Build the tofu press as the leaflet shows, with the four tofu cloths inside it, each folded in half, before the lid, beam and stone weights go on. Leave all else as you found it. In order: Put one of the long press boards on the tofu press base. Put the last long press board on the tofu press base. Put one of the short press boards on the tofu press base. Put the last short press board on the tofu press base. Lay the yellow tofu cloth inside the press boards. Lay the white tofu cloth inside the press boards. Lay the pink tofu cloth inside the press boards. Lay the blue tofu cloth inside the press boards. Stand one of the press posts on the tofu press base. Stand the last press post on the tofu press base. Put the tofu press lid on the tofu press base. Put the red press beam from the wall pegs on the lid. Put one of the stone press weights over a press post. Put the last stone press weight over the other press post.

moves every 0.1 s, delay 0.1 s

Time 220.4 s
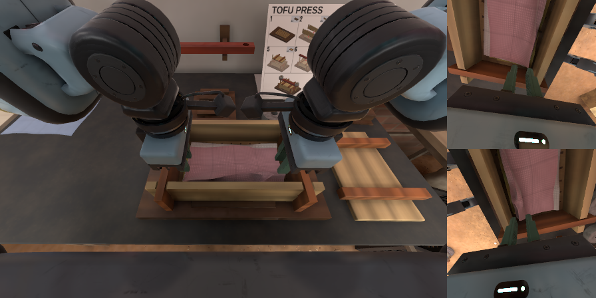C555 R530571289499600505500495600019e607521282 L480572291501600506499506400019e403520287 E500555

R496482527497500500504 L496481527497500500504
R496483525497500500500 L497483526497500500500
R497486521e491492503 L498486521498500500500
R499490516499500500500 L498490515499500500500
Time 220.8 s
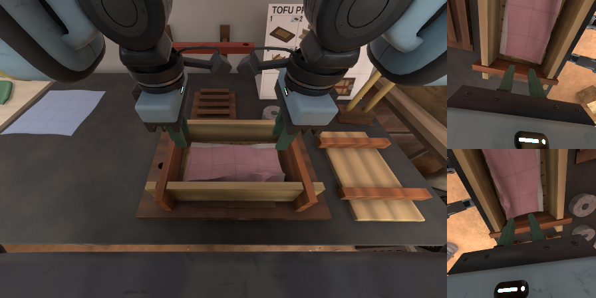C555 R529564299499600500500500600029e604519284 L479564302501600502499502400028e403519286 E500555

R499493510 L499494509499500500500
L499498504
L500499502
R500500500
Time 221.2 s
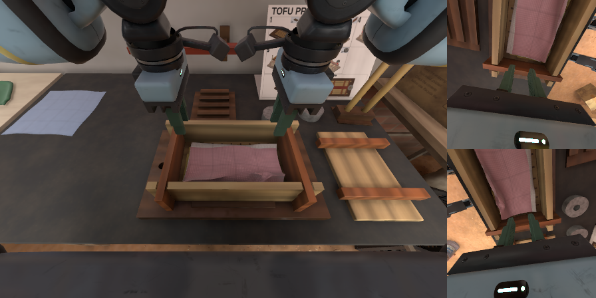C555 R528561304499600499500501600029e602518285 L478561307501600500499500400028e404518287 E500555

hold
R500501500500500500497
R501504496
R502507492500500500493
